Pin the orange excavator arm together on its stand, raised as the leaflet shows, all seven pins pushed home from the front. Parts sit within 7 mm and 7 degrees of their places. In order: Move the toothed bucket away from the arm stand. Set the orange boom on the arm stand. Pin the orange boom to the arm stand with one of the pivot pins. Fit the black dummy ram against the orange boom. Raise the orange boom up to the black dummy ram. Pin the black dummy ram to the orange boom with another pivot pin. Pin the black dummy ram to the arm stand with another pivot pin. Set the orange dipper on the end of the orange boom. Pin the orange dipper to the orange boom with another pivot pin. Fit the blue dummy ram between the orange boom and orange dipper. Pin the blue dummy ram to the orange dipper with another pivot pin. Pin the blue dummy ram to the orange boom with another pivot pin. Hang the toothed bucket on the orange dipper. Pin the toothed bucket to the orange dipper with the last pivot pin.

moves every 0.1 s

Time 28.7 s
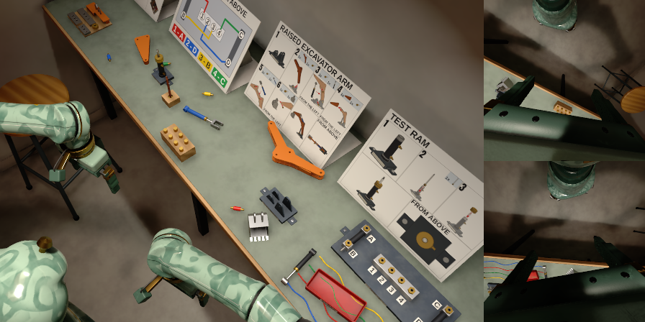C557 R463756332500600500416500555110e521694288 L411731390500600500416500554110e339685394

hold
R499497499e498493498 L500497499
R499490499e495482495 L499490498e498487495
R499482499e492472492 L498481498e498477491
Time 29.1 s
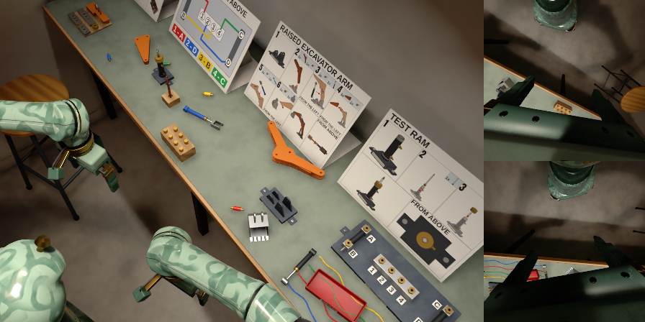C557 R463753332500600500416500555110e520690287 L411728390500600499416500554110e339682393

R499475498e491468490 L499475498e498473490
R499474499e492469491 L500475499e499474491
R500478500e493473493 L500478500501500500500e499477493
R500481500e495476494 L500481500e499480495
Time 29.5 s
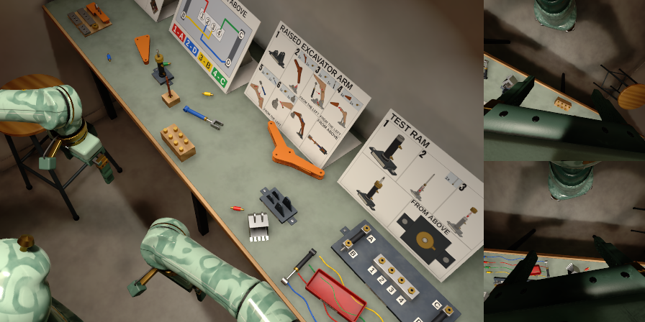C557 R463743332500600500416500555110e516677283 L410717390500600500416500554110e338671389

R500481500e495477495 L500481500e499480496
R500480500e495476495 L500480500e500478495
R500482500e495476496 L500482500e500479495
R500487500e496479498 L500487501499500500500e500482498
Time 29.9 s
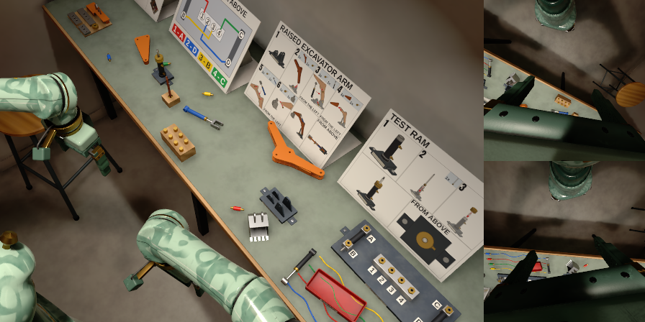C557 R463735332500600500416500555110e514667281 L411709390500600500416500554110e339662387

Re497487499 L500495501e500490500
R500499500
hold
hold
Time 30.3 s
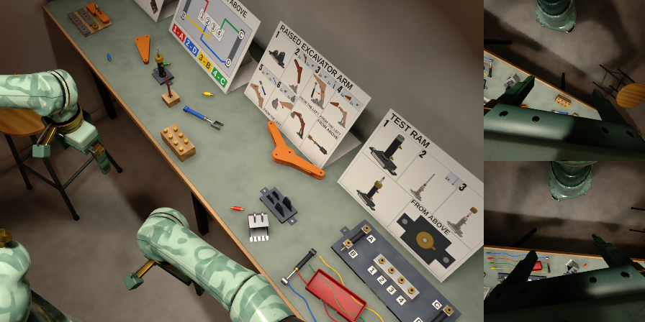C557 R463734332500600500416500555110e513663281 L411709390500600499416500554110e339659387

hold
R502509505500493500500
R506521512500485500489
R510532518500478500500
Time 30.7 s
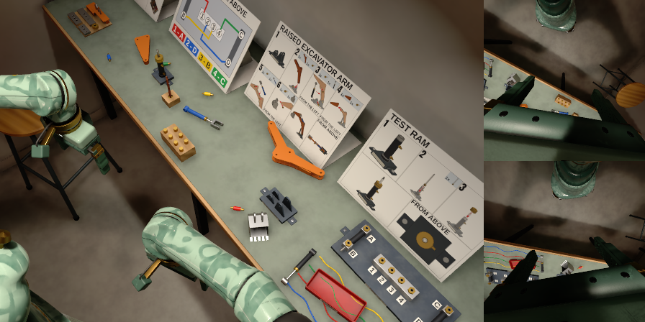C557 R465741336500600500409500541110e515667284 L411709390500600499416500554110e339659387

R513538521500474500474
R513541522500471500500
R513542523501470500500
R513543524501470500500
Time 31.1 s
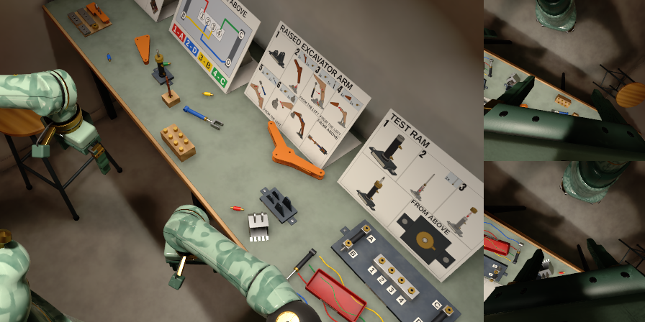C557 R470757344499600499400499505083e518684292 L411709390500600499416500554110e339659387

R513543524501471499500
R514542523501471499500
R513540522501471500500
R510534518501476500500
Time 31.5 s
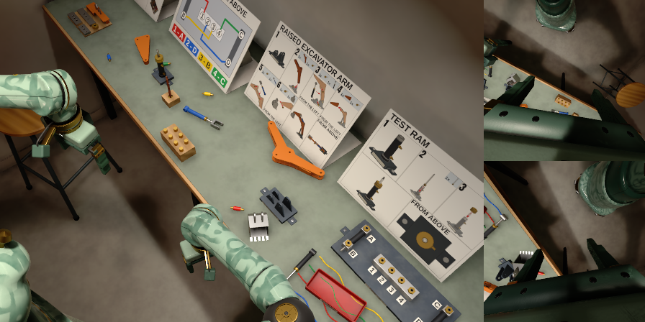C557 R476777356499600499410499457084e518701299 L411709390500600499416500554110e339659387

R508525514501483500500
R504513508501491500500
R501503502501497499500
hold
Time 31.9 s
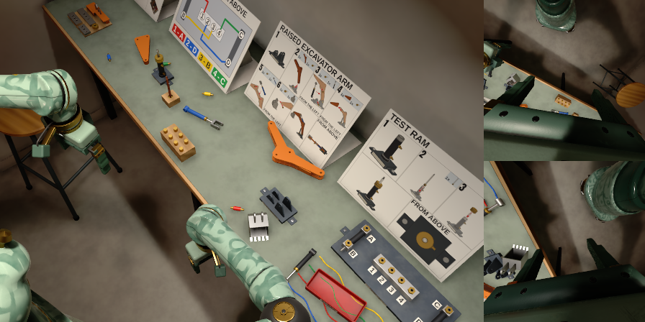C557 R477782358500600500416500446084e517707300 L411709390500600499416500554110e339659387

hold
hold
hold
R500499500
hold
R500499500
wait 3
B501501499
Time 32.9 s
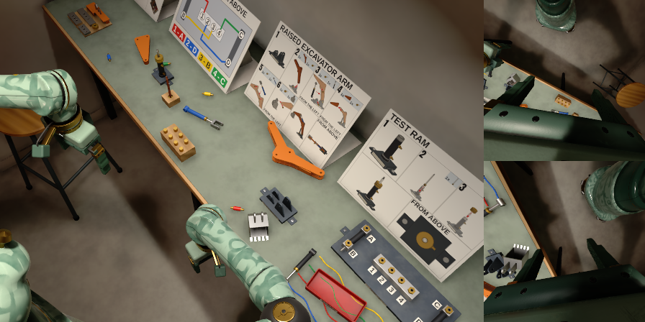C557 R478782359500600500416500446084e517707300 L411709390500600499416500554110e339659387

B504503496
B507506493
B509508490
L500500501 B511510488
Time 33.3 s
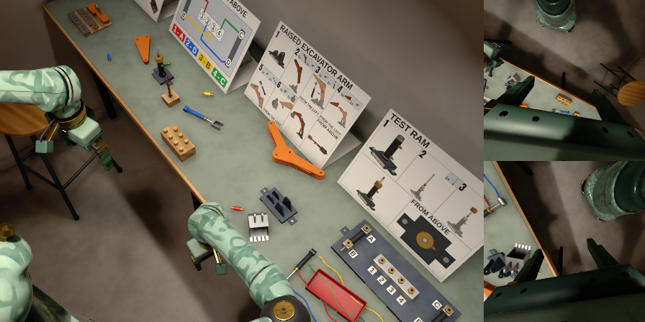C557 R479782360500600500415500448084e517707301 L412709394500600499417500556110e340659392

B514513485
B516514483
B518516480
B520518478
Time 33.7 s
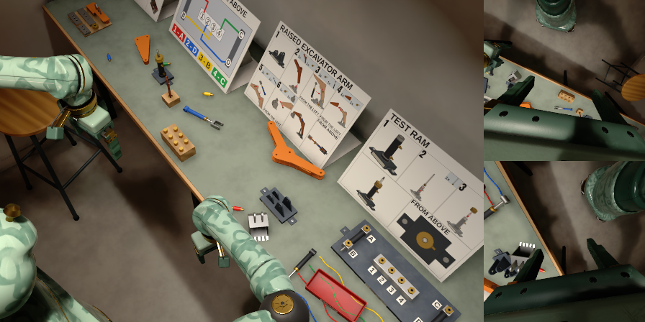C557 R481782365500600500412500453084e517707304 L417709402500600499420500560110e345659403

B522520477
B524521475
B525522473
B526523472
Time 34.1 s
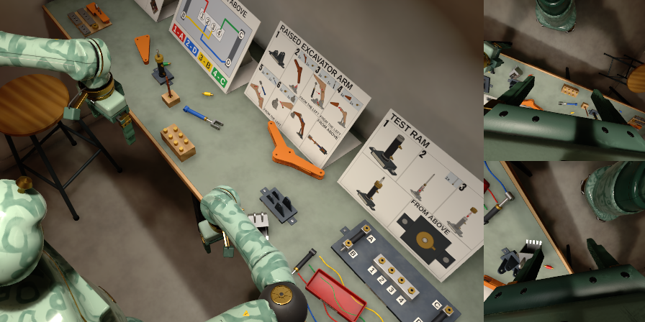C557 R486782372500600500409500459084e516707308 L424709413500600499425500566110e353659421

B527523472
B528524471
B528524471
B528524470
